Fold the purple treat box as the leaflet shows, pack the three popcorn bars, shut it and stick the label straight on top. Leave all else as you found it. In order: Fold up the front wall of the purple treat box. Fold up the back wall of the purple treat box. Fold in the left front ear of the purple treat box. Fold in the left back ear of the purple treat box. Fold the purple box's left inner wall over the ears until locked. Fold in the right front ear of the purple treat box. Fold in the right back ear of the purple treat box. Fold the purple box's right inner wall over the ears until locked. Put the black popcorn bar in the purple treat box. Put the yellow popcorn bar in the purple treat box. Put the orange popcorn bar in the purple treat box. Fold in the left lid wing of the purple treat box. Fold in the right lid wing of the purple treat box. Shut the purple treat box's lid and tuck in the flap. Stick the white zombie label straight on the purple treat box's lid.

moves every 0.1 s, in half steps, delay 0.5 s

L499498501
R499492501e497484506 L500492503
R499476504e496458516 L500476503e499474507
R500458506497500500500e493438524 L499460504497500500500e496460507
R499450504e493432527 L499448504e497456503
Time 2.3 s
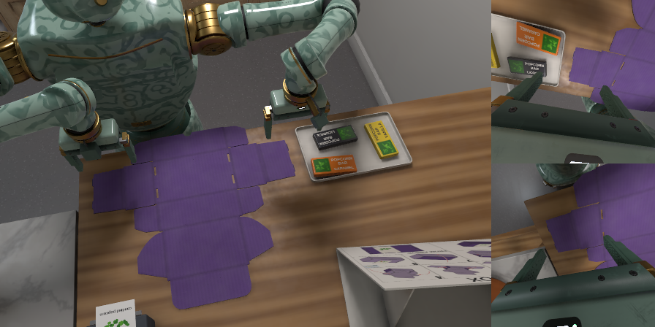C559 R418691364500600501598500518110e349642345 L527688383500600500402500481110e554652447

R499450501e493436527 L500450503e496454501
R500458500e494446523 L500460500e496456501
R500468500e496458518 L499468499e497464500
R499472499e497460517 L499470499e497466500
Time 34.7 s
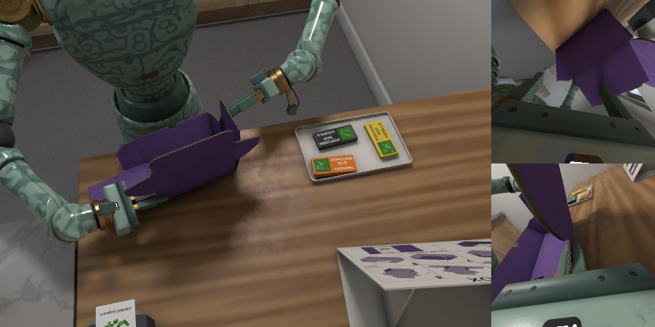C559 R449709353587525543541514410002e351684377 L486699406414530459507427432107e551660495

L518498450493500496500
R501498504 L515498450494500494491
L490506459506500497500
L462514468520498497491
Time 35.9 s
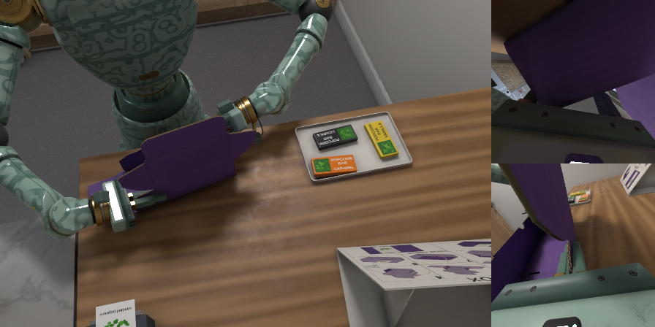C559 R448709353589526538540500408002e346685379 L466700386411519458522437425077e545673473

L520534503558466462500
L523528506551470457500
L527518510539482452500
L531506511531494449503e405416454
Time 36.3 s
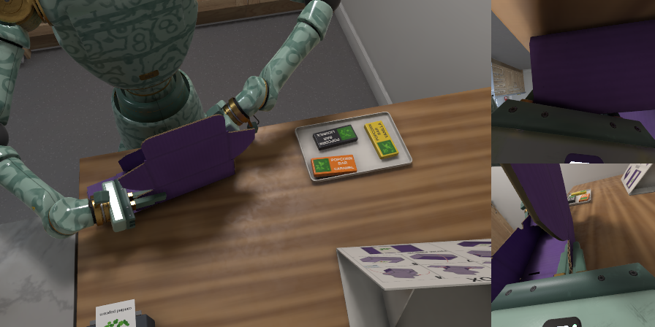C559 R448709353588526539540500409002e346684379 L464707384422550463523467408073e545653460

L531506511524498450500e425452465
L528512508520498458500e441478469
L523508508515500465500e452488475
L520500508513500470500e466492483
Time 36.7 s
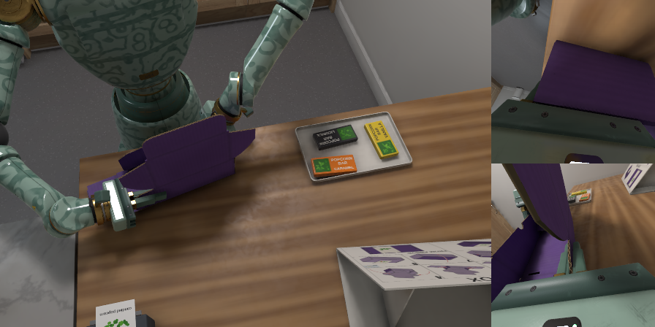C559 R448709354588526539541500409002e346684379 L468713385448581474541497409073e531623444

L518494510510500479500e479490493
L518490510507500484500e490492499
L517490508506500486500e492492500
L516490507506500486500e492492500
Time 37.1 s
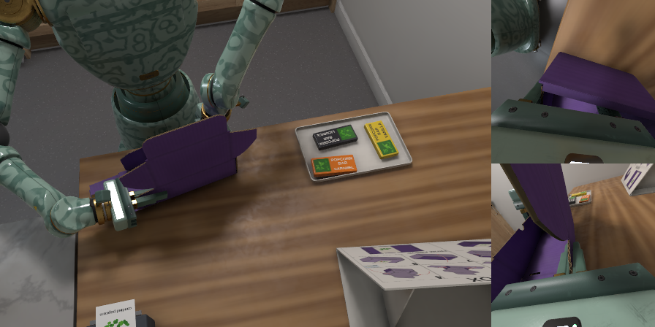C559 R449708354589525539540500408002e346685379 L474716387482598492543500410077e514611435

L516490507507500487500e493496499
L513490507506500489500e490498496
L509494506504500493500e496498499
hold
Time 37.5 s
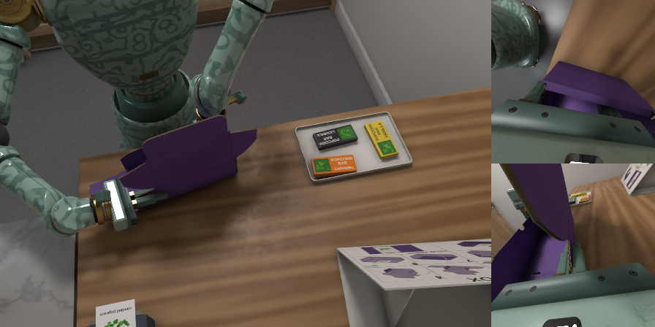C559 R449708354589525539540501408002e347685379 L478714388497600498543500410076e509610433

hold
hold
L510496513500524500516e528508511
L521496521501554501500e558524521
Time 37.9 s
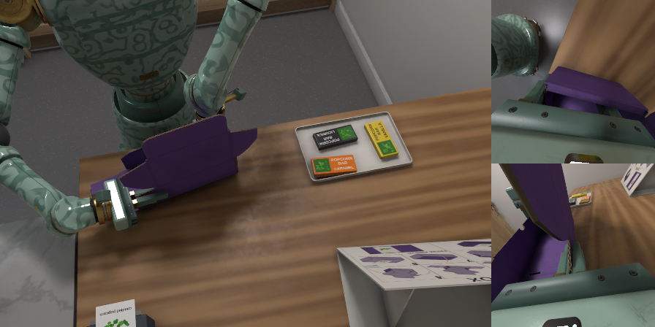C559 R449708354589524539540500408002e347685379 L480713390506600503543500410076e507609432

L533500513496574499500e572538527
L538502498489584494492e575548529
Re499500496 L538504484480590486500e559540528
L537504477474590477486e543528525
L527500473469586469500e524518515
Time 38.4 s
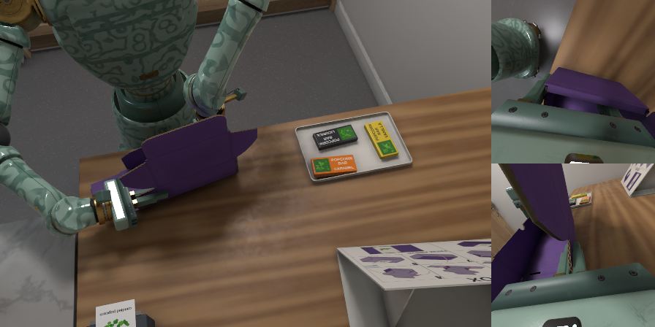C559 R449708354589524539540501408002e347685379 L481713390506600503540500408078e510610433

L523502474467580462485e510506507
L511498475473570459500
L506494480480558460485
L497492486489540469500
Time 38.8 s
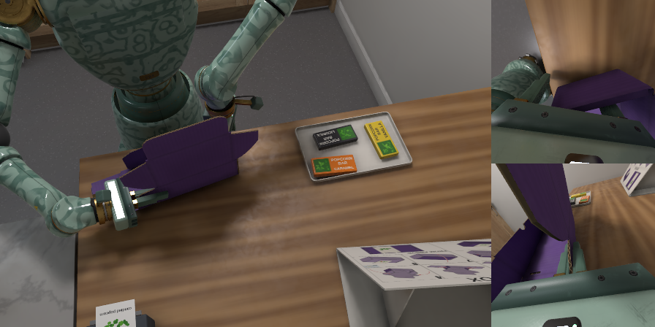C559 R449708354589524539540501408003e346686379 L487713391508600494483496402085e524618439

L494496492494524480485
L489500492497512489500
L489502494499502496485
L490500496
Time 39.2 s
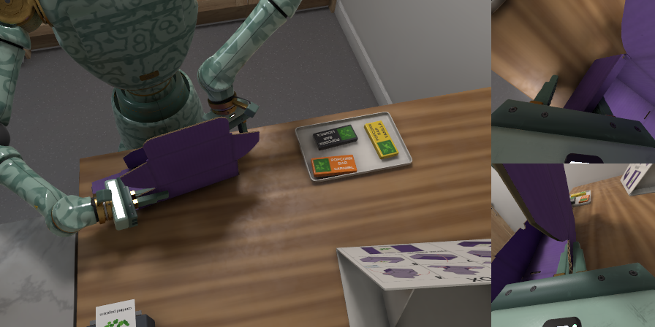C559 R449709354589525538539501408003e346686379 L493714385520590462422491438056e527620441

L496500499500498500485
hold
L503500500501496499500
L504502501
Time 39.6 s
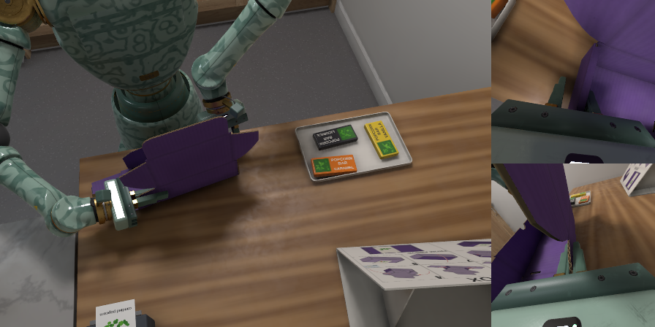C559 R449708354589525538540501408003e346686379 L491713382525584451410502457029e521617437

hold
hold
L503508500503494497507
L503516500
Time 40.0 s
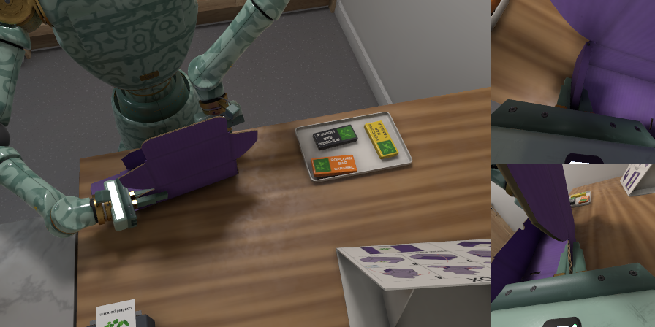C559 R449708354589525538540500408002e346686379 L489713381523584451409501459010e521617437

L501520501
L501526501500494497500
L501532501500494497507
L503534503
L504534501
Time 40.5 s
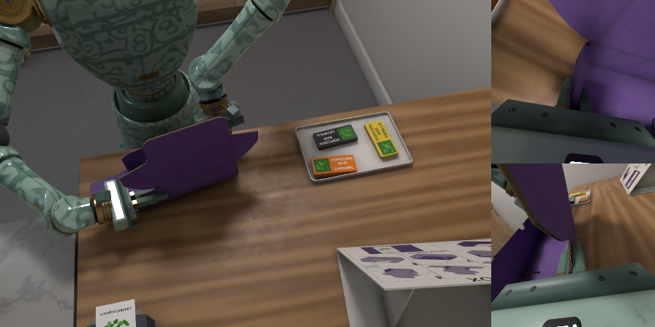C559 R449709353589526538539501408002e346685379 L488713381523584451409501459010e521618436

L504534501
R501500499500500500500 L501500499500500500500
hold
hold
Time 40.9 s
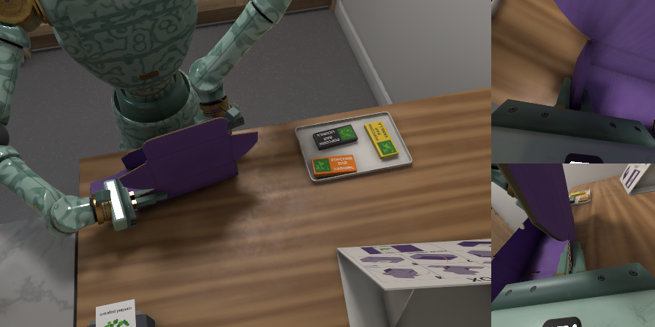C559 R449709354589526538539501408002e346685379 L488715381522585452409500458011e521619436

hold
L500502500499498499507
R499500501 L500502500499498499510
L501502501497496494500
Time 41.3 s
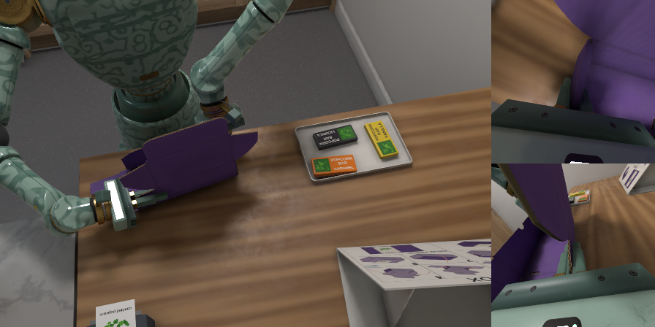C559 R449709353589525537538501408002e346686379 L488715381521586453409499459011e521619436

L504500501494494492500
hold
hold
L499504501499498499497
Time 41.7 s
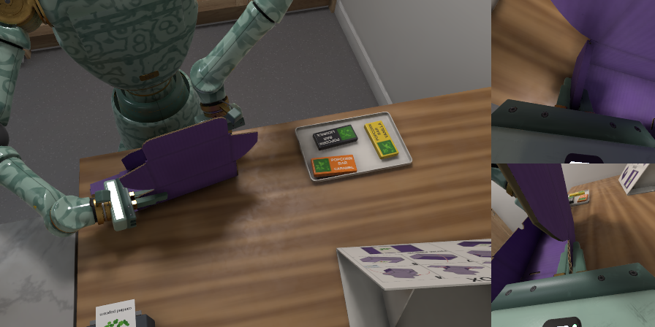C559 R449709353589526537538500408002e346686379 L488715381521586453409500459011e521619436

hold
L499504501
L499504501499500499497
hold
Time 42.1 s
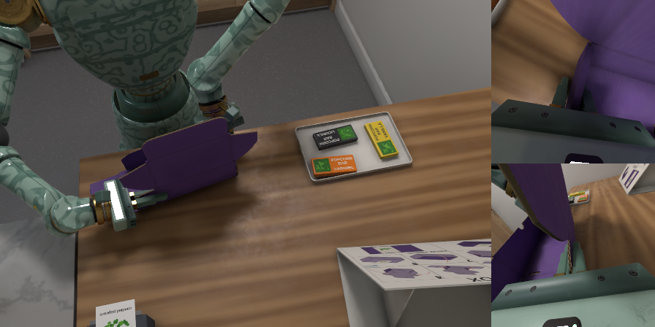C559 R449709353589526537539500408002e346686379 L489714381525584452410502457021e520618435

hold
L501504501499498499485
hold
L504504501500496497500
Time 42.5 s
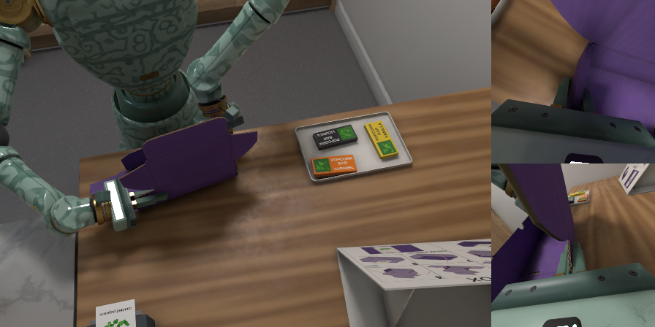C559 R449709353589526537539500408002e346686379 L489714381525584452410502456018e520618435

hold
R499498501500500500527
hold
hold
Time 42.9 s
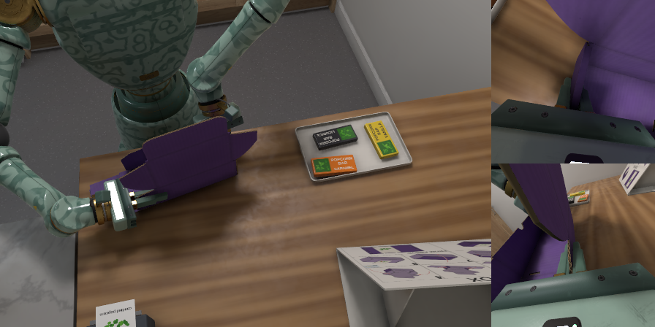C559 R449709353589526538539500408002e346685379 L488714381524584451409501458010e520618435

hold
hold
hold
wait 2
R490498496
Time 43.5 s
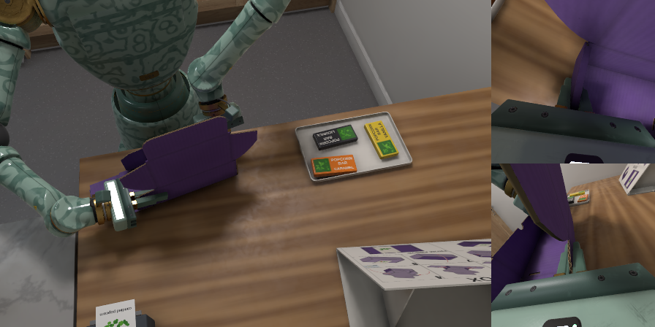C559 R449709353589526537539500408002e346686379 L488714381523584451409501459010e520618436

R458488483
R425478471497498500500
R408474476487494499497
R412478495472486497500
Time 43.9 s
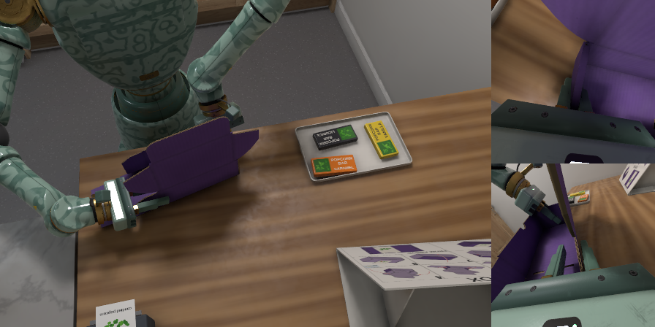C559 R449709353589526538539500408029e346685379 L489714381525584452410502457009e520618436

R429484531445474496494
R448492564424464495487
R456496575414460493500
R458496576414460493495
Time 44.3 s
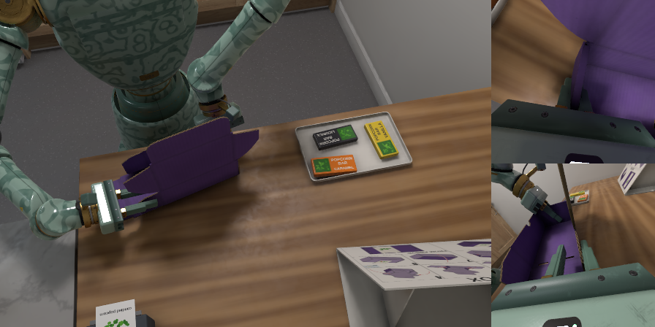C559 R440706350589526538539500408029e341683379 L489714381525584452410502457009e520618436

R459496575414460493500
R459494572414460493493
R461492568417462493500
R465494561426466495500
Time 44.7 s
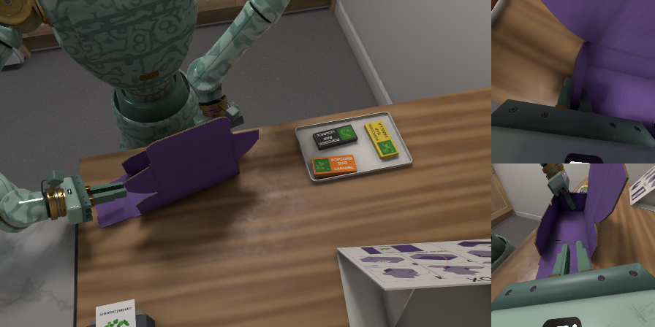C559 R425703353584536540551472418013e327676382 L489714381525584452410502457009e520618436

R479496538453478496500
R493498516480490497500
R499498504
hold
